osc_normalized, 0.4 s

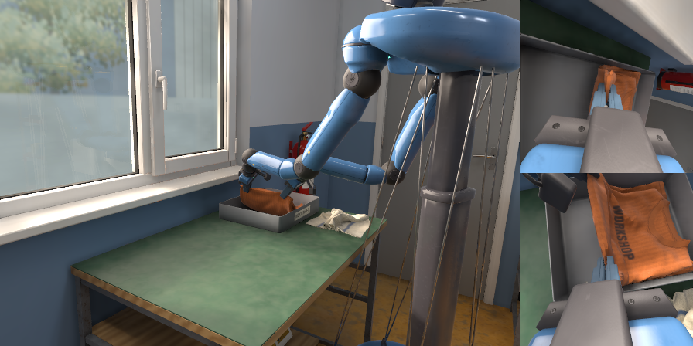R 533 125 131, 63 13 -76, 32 -94 10, 5. L 723 194 130, 55 -31 -78, 27 -81 52, 8. Base. Camera -673 1166 546, 79 -59 -20, -59 -80 2

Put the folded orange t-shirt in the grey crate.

[-0.025, 0.064, -0.090, 0.036, 0.005, 0.003, 1.00, -0.028, 0.064, -0.091, 0.029, 0.007, 0.011, 0.91, 0.000, 0.000, 0.000]
